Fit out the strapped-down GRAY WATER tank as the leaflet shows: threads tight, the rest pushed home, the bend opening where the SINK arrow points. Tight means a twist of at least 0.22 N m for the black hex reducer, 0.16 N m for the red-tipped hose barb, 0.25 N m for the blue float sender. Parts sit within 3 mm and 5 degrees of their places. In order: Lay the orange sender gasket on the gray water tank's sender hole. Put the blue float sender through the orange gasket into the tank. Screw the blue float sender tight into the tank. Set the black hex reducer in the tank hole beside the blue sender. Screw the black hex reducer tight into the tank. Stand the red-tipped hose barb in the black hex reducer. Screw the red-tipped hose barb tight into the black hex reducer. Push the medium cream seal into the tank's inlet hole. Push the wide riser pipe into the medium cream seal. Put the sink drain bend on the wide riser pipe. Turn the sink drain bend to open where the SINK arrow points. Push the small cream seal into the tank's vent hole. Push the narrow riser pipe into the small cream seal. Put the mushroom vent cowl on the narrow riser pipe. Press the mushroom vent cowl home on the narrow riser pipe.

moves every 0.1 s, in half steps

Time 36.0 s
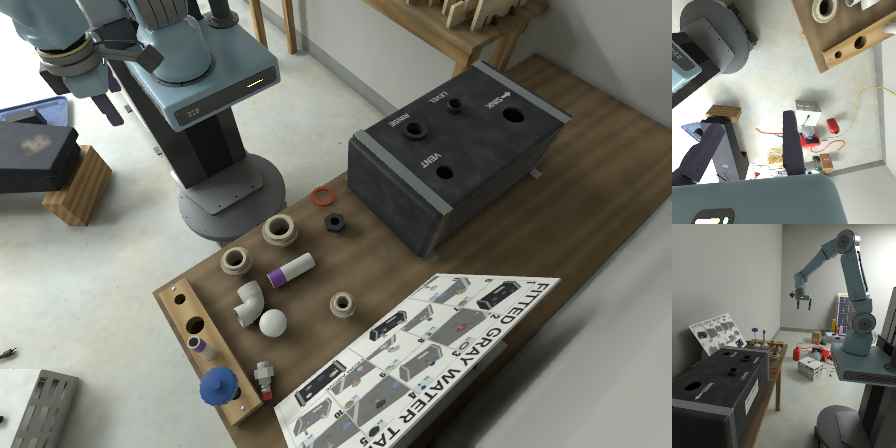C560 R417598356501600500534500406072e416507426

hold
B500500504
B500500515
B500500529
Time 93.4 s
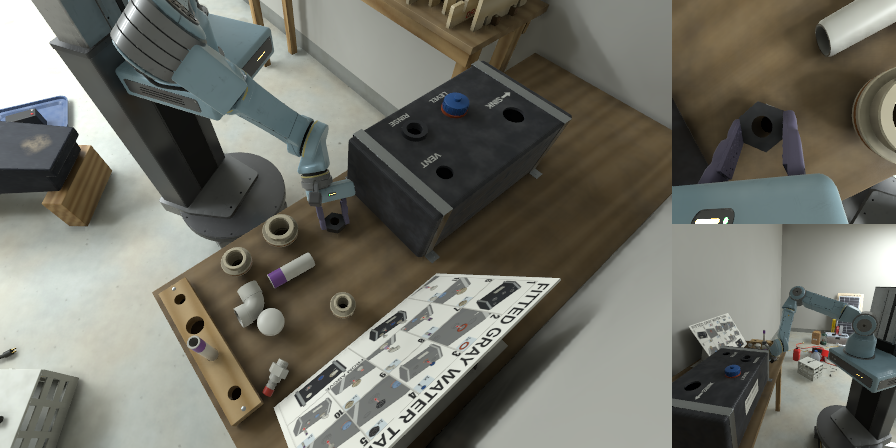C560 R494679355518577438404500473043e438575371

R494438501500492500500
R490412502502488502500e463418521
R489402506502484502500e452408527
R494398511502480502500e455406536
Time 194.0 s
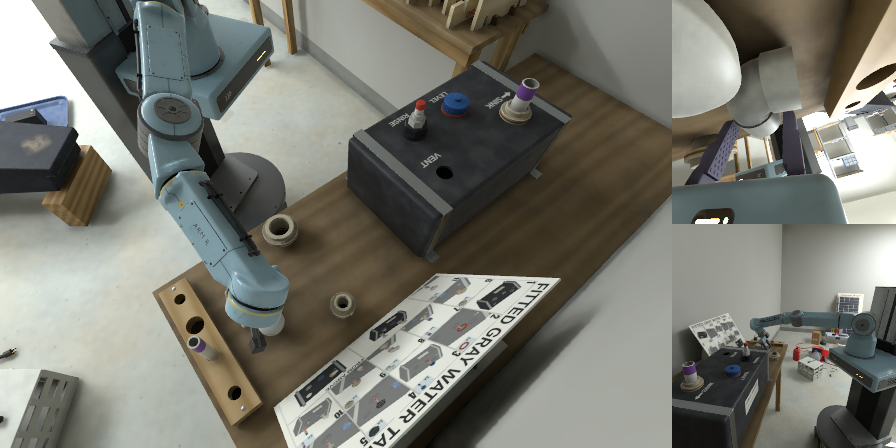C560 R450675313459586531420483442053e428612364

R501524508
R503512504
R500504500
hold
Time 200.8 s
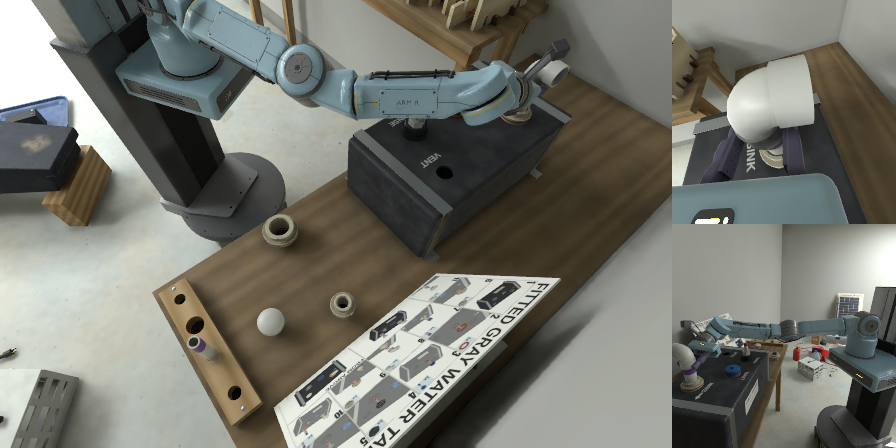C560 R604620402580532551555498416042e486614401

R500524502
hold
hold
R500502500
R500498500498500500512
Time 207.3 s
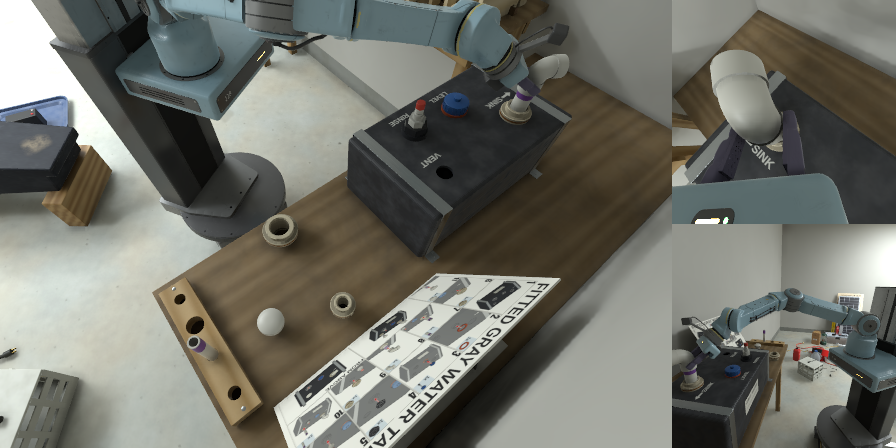C560 R600620400582558499499500400041e477577396

R508500499502464500500e499594470
R508502497500462500500e508586488
R508502499500460500500e522572508
R508502499500458500500e533560527
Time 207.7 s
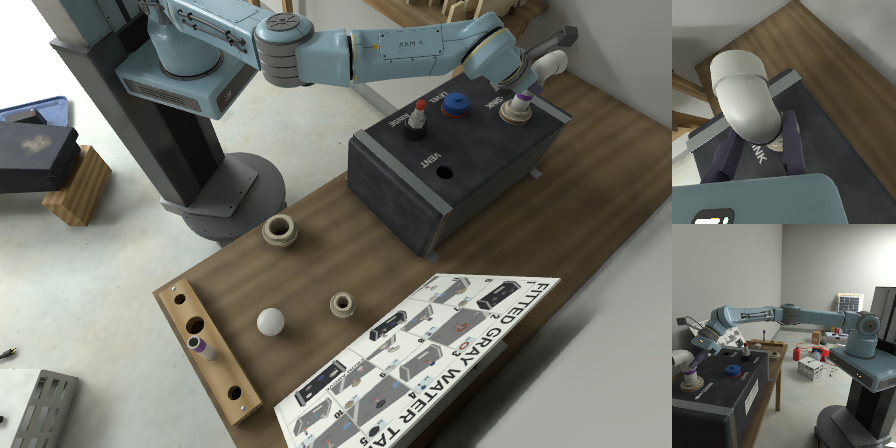C560 R602619401578558524529500404041e479595393

R506504499500464500500
R504504499500474500500
R502504500500484500500
R502504498500490500500
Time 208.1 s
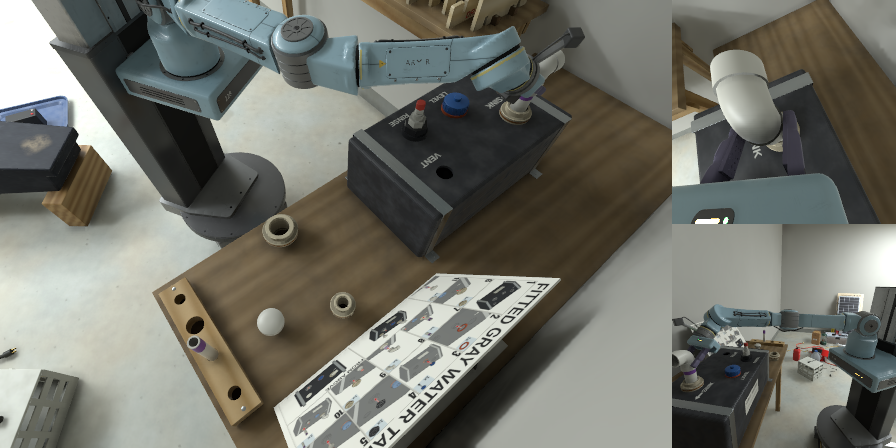C560 R603619401573557537545501411041e485600399

R500504498498494502500
R499504496498498502500
hold
hold
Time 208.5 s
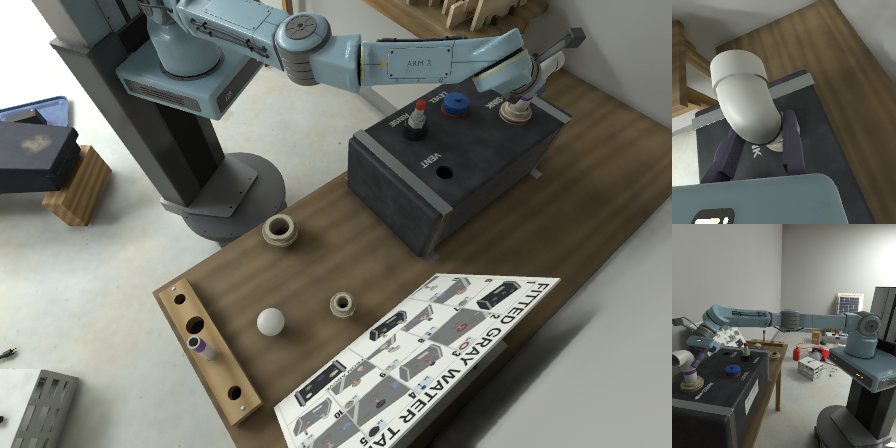C560 R603619401572557539547501412041e487600402

R499512496
R499520496
R499532496498500502500
R501544496497498505500
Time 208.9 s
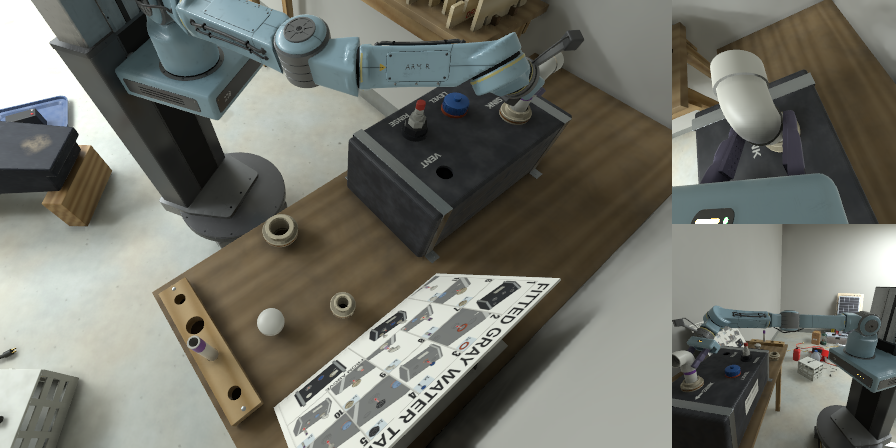C560 R603620401573555540547502412041e486601401

R501556494495498509500
R501558494
R501560494
R501560494493498509500
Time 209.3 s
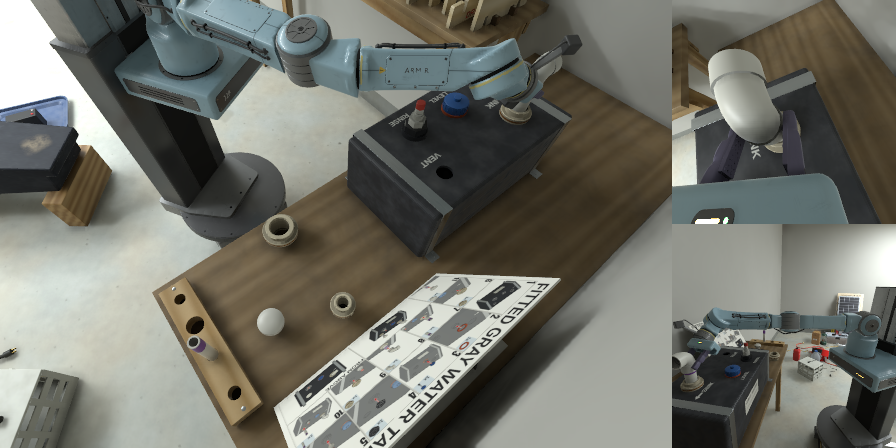C560 R603621401573555541547503412041e487602403

hold
hold
R501542496493498507500
R501528496495498507512
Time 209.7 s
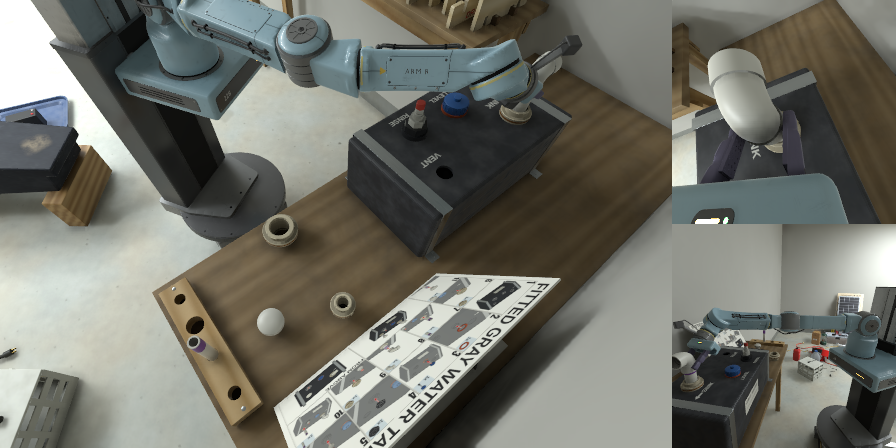C560 R603621401573555542548503412041e488602403

R499526496
R502520498497500505500
hold
R500496500
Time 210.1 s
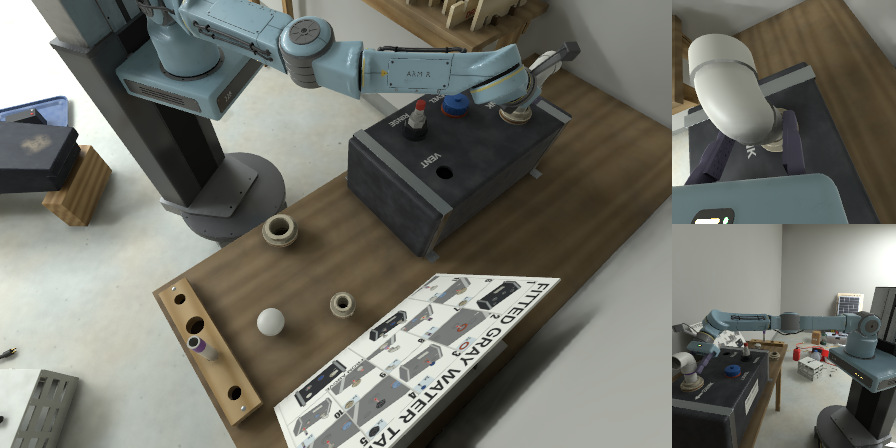C560 R603624401571557541548503412053e488603403

R501488496500500500500
R501476496500500498500
R501482496
hold
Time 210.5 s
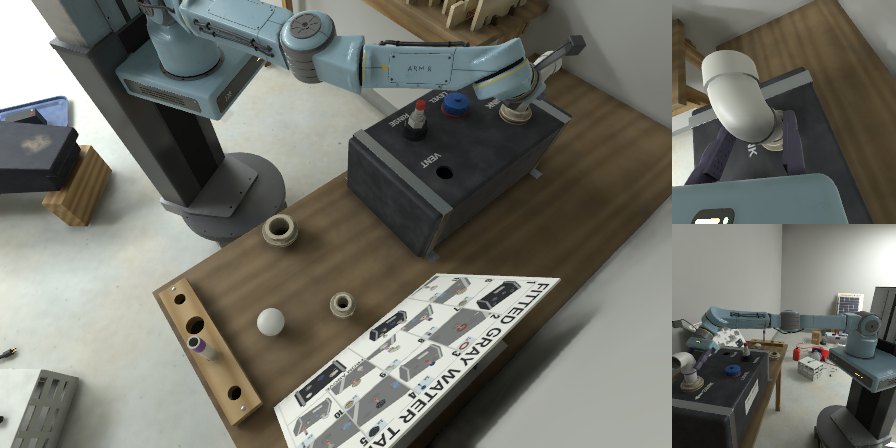C560 R603621400572557540548502412053e489601404

hold
hold
R491476495
R480454487500502500500
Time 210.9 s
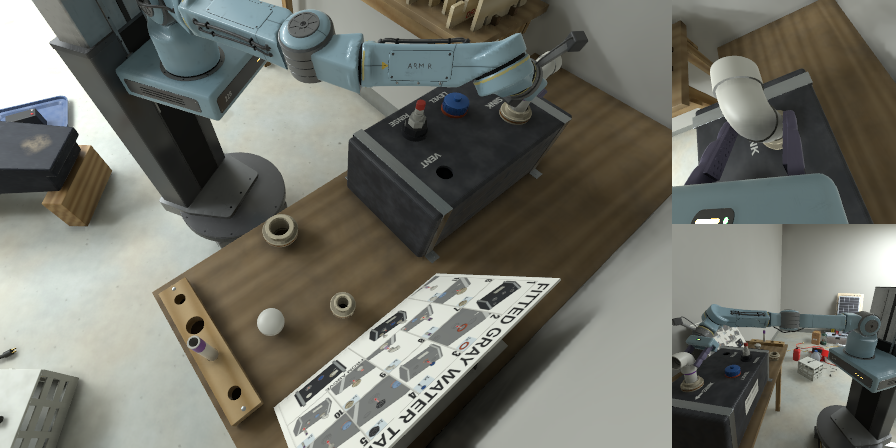C560 R602617399572556540547502412053e488600403

R463450472500506500500
R450462460499510504491
R434482444499514506500
R426504436499518508500
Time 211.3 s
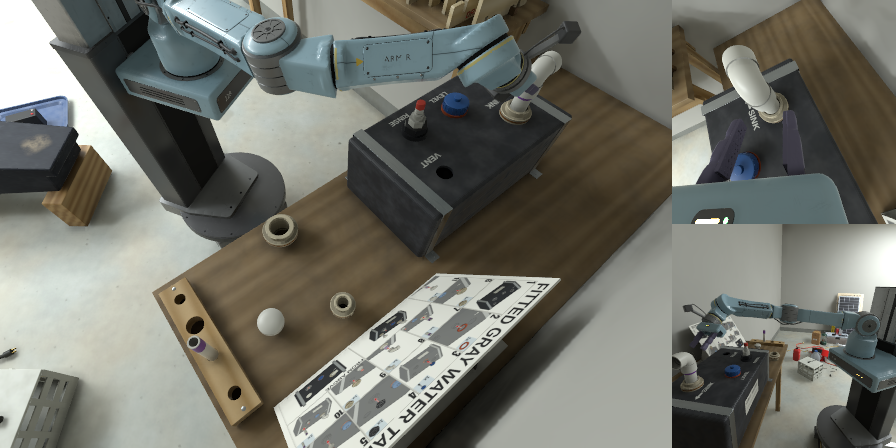C560 R590612390573559533539503408044e475595389

R420518424500520510500
R421520428499522508500
R421526430499524508500
R421526428500526510500
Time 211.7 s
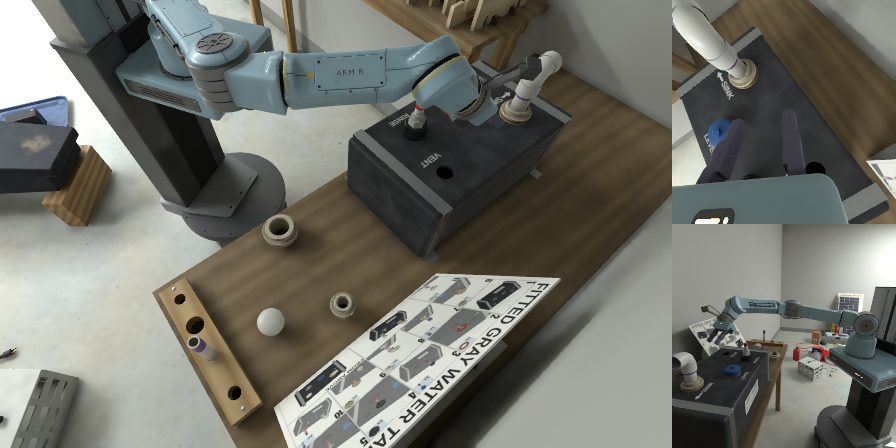C560 R572617373574564520522505403044e456592375

R423526430500526510500
R423528430499528508500e424486469
R421528428499528506500
R423528430499528506500
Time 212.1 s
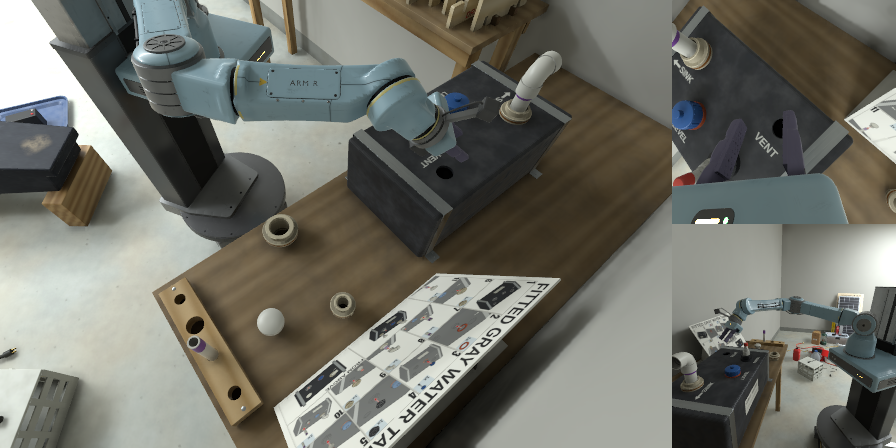C560 R556623358572569504501505400044e439588368

R421528430499532506500
R421530430499532506500
R421532430499530504500e441482490
R423532432499530504500e446484493
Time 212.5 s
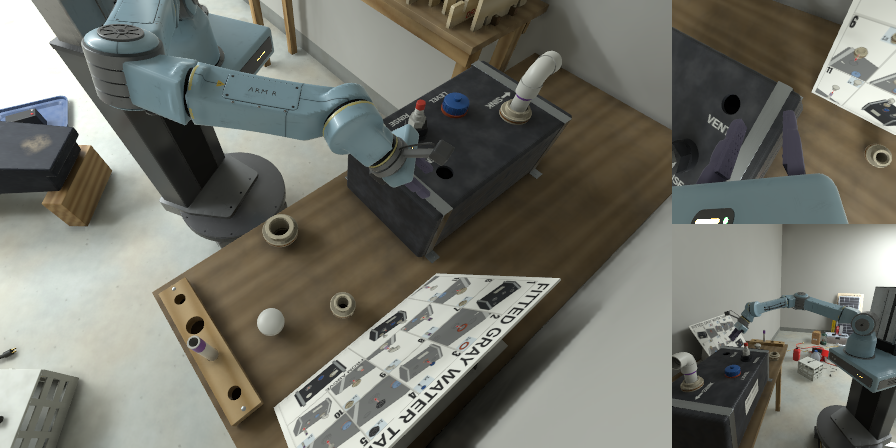C560 R538630342569571487477504403044e425583365

R421532430496532503500e448484495
R421532432496530503500e453482498
R421538432498528500500e455490498
R421538432498528500500e455498498
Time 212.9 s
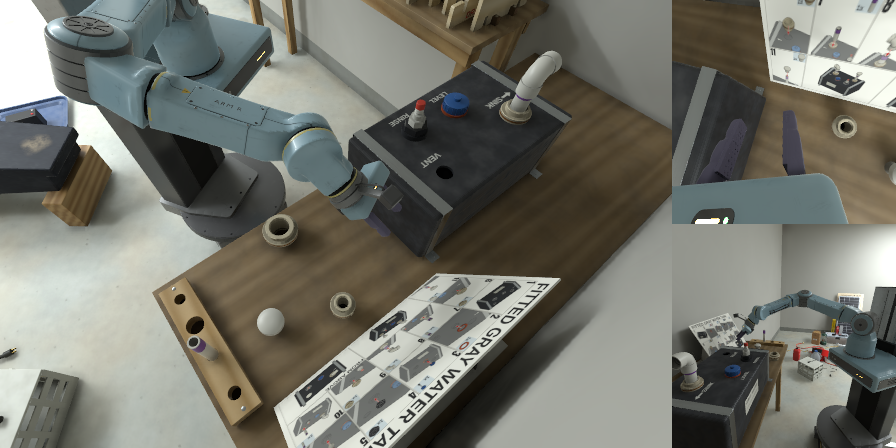C560 R523636329564572472458502409044e414580364

R424542434496528501500e457512495
R426544434496526499500
R428548437498524498500
R430552437498522498500
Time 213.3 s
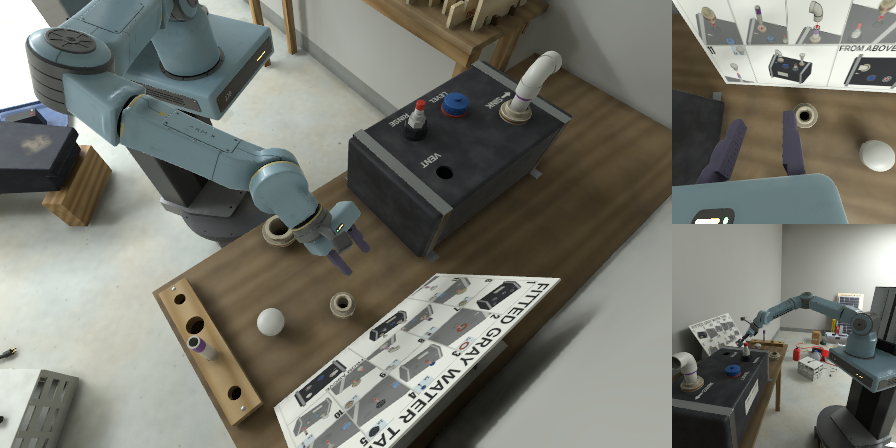C560 R505647313556571457439501421044e405583363

R444558447498518498500e472548493
R458558458498514498500e479552494
R478544477e491538495
R492528489e498522498
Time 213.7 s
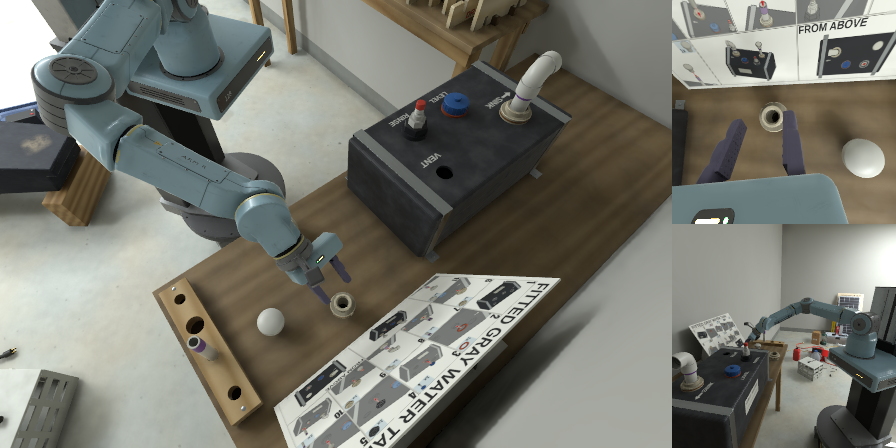C560 R498658305554569452433501426044e401593362

R501512496e500510500
R502508498
hold
hold
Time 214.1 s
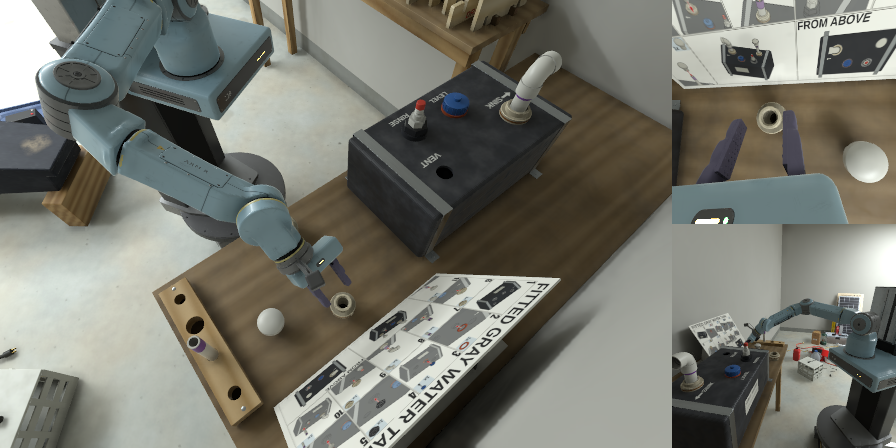C560 R498660304554569452433500426044e401594362

hold
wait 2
R507522503
R513544506
R514552502
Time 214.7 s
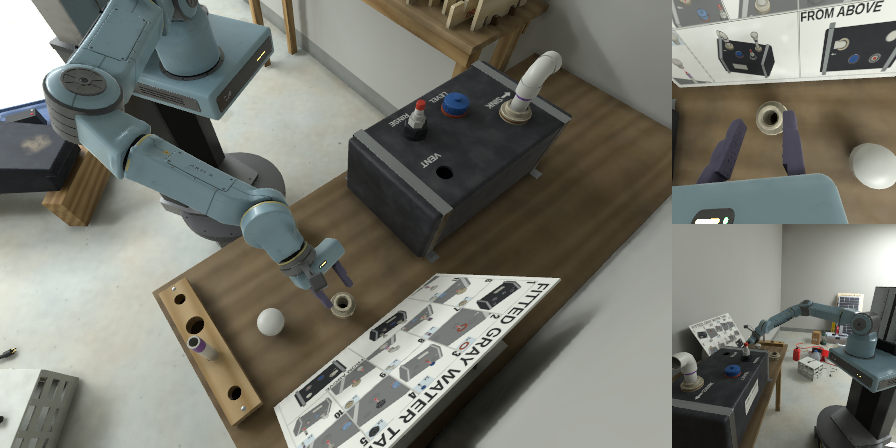C560 R499664305554570452433500426044e403598361

R512546498
R512534498e514532498
R510524500e510526500
R506512501
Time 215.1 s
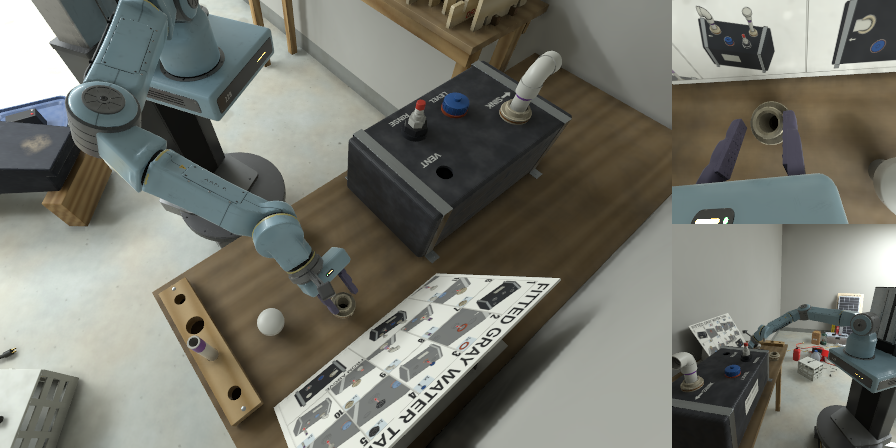C560 R502672305554570452433501426044e406605361

hold
hold
R500500500500500500485
hold
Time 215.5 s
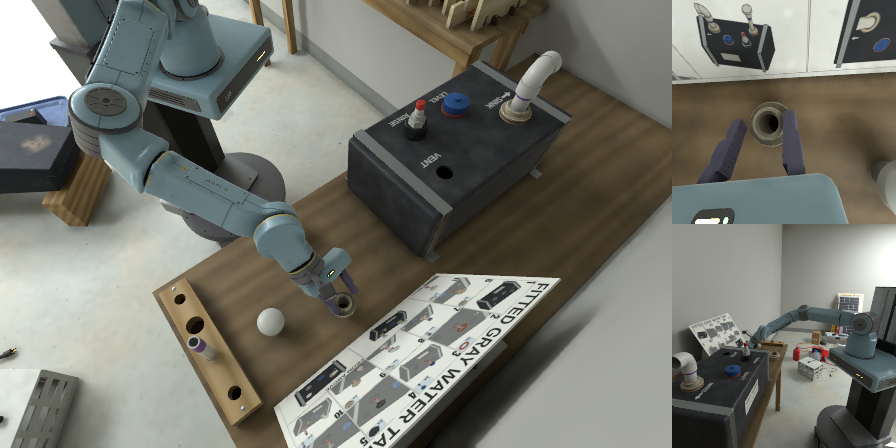C560 R502672305554569452433500426041e406605361

hold
hold
R500500500500500500493
hold
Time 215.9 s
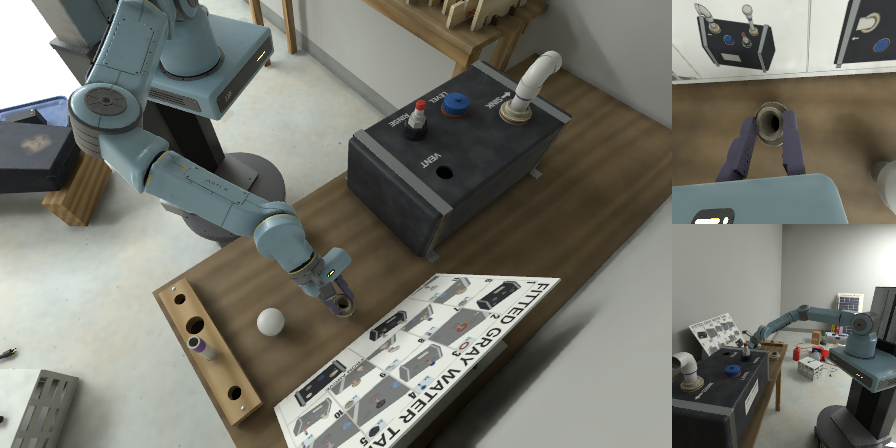C560 R502672305554569452433500426029e406605361

hold
hold
R503470506
R509438517
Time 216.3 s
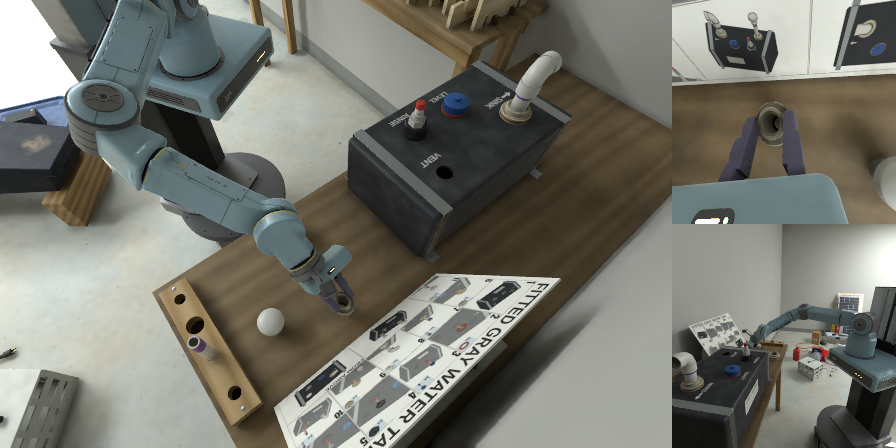C560 R503668306554569452433500426028e406603361

R523420537e498442502
R536422557e505448503
R542424570500502500500e513444506
R543428572e517446507
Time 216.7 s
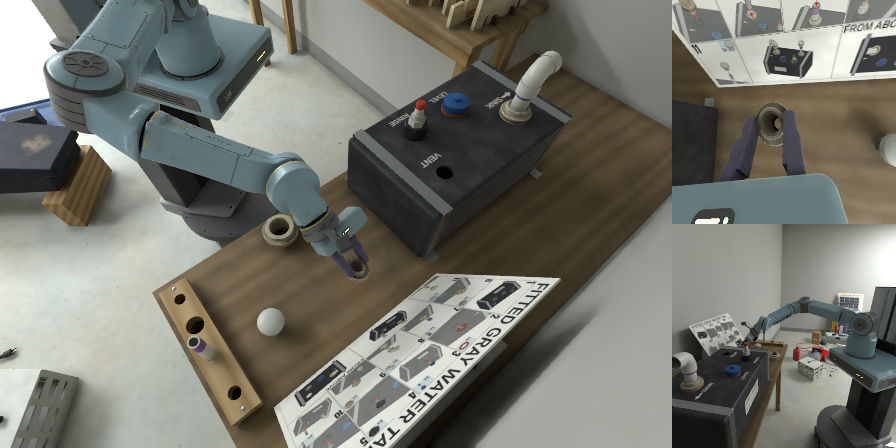C560 R510651318553569452433500426028e407591362

R545428575
R547432575
R547434575
R547434575e540444518
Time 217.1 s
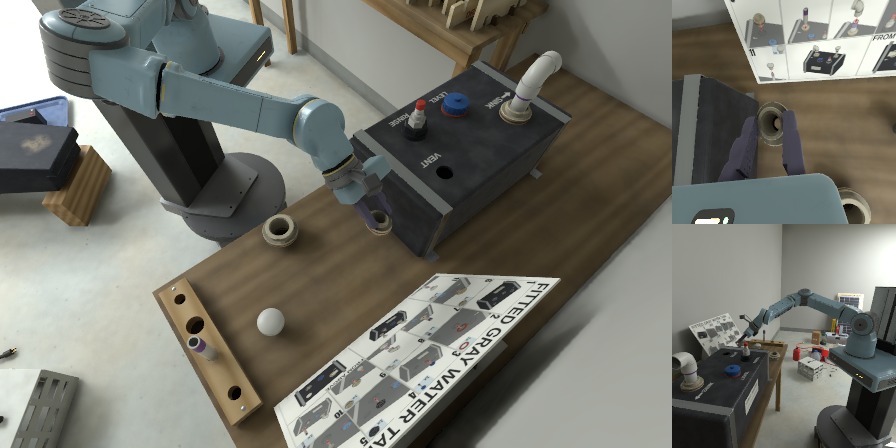C560 R520636335553569451433500426028e413577365

R547436575500502500500e542450519
R550440579e547446524
R553444584e553450527
R553452584e556456529
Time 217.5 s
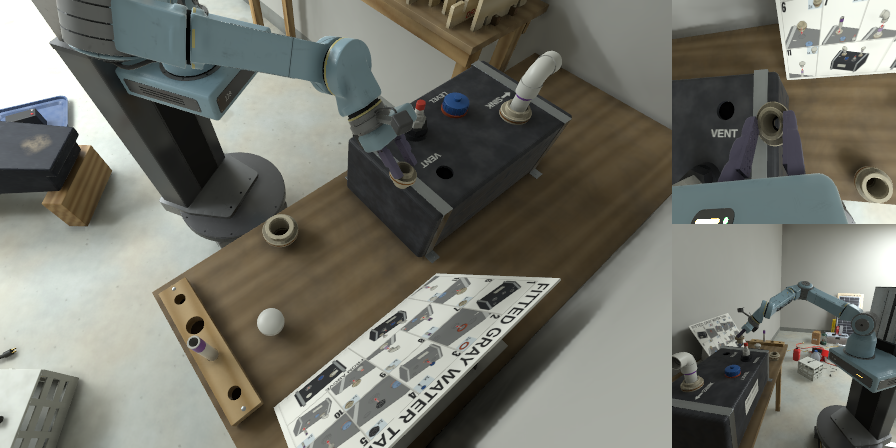C560 R531624353553569451432500427028e423566370

R552470578e557468527
R547488571e555480523
R531506548e541498513
R517518526
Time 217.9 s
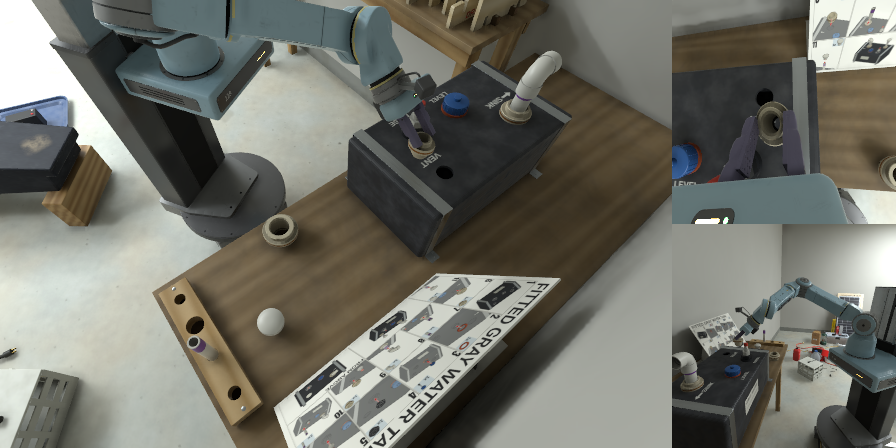C560 R539622366552570451432500427028e435562375

R505516507
R502508502
R502502502
hold
hold
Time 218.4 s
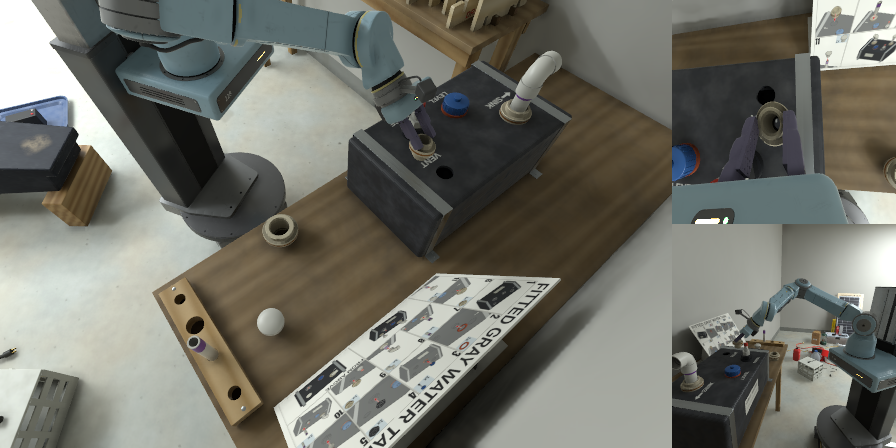C560 R539624366553570451432500427028e436563375

hold
hold
R523506492
R546510484
R557514480498500500500e550532506
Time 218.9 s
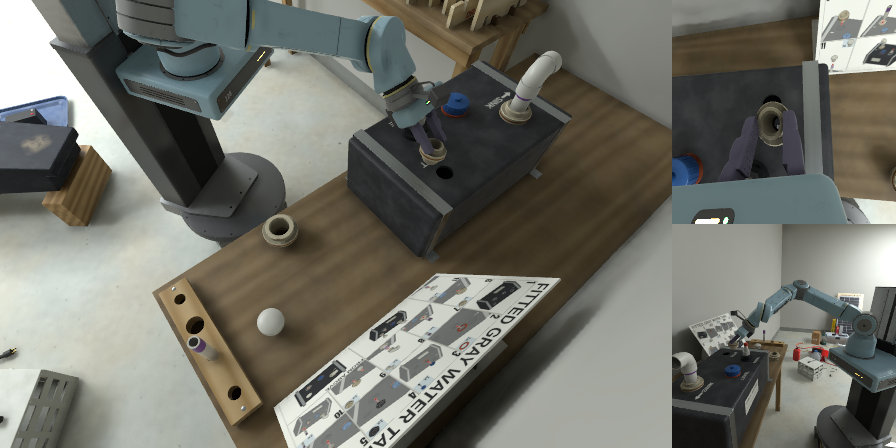C560 R546625364553570451432500427028e440565375

R551512479e545534504
R534514486e531526503
R517516493e516518501
R504516497500500500500e508514499
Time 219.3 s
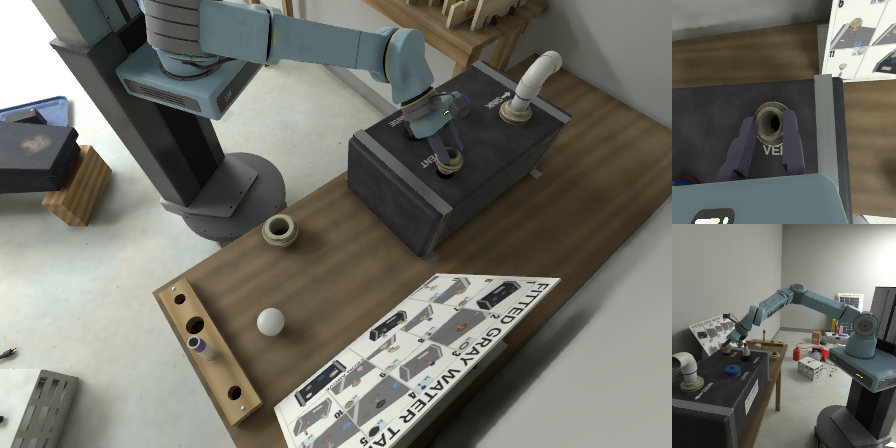C560 R553629362552569450432499427030e447571376

R500520500e503516495
R500528500
R500536500
R501540504502500502505
